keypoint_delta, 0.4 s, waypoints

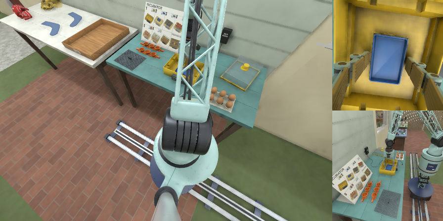R 142 699 779, 0 100 0, -50 0 -87, 92. Base. Camera 736, 0 87 49, 100 0 0

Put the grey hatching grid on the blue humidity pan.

R480442507501500500500500501 B500500500
